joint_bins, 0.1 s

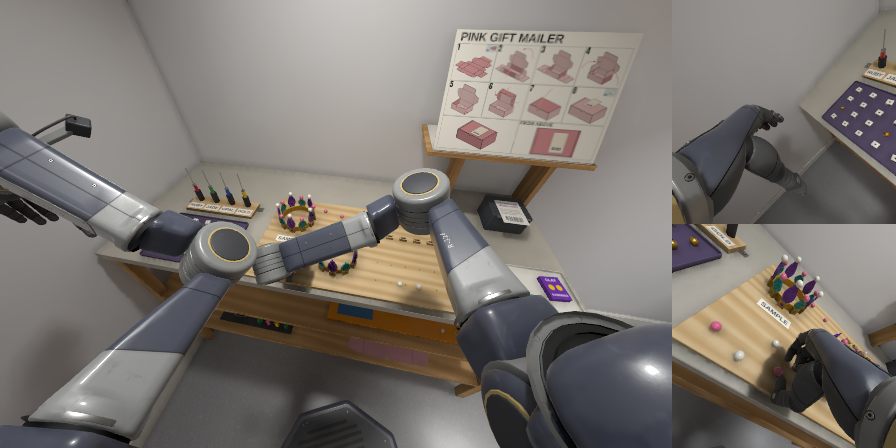R joints 2 86 -109 86 50 -85 116, 503 12 27, 3 -1 -100, 92 -38 3, 15, tips 18 26 107, 17 68 108, 6 43 74, -9 40 66, -21 39 60. L joints -17 83 50 86 -70 -92 -10, 535 404 279, 0 0 -100, -64 -77 0, 96, tips 15 12 123, 21 -106 124, 4 -106 125, -13 -107 122, -28 -104 102. Torso joints 576. Base. Camera 114 -18 589, 68 -16 -71, -23 -97 0

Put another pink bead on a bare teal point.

127 125 126 125 125 130 129 29 128 131 128 128 124 128 128 128 128 128 128 128 128 128 128 128 128 128 128 128 128 128 255 128 128 128 128 128 128 128 128 128 128 128 128 128 128 128 128 128 128 128
